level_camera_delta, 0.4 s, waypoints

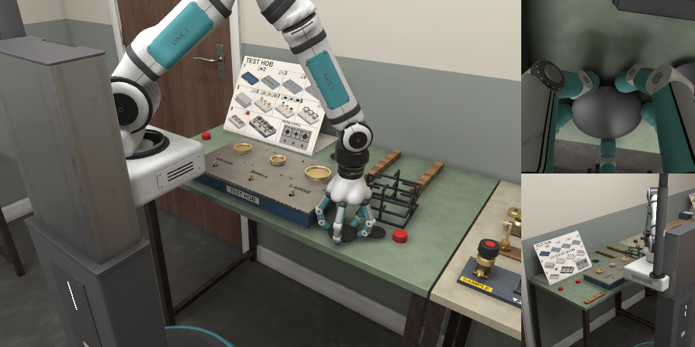R 198 618 868, 0 100 0, 16 0 -99, 72, tips 0 -27 145, 24 -8 146, 26 34 146, -36 50 147, -43 -15 146. Base. Camera 632, -1 47 88, 100 3 0

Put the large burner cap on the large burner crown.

R499455506500499500485t500503499i493503497m495495499r506491500l508503498 B500500500
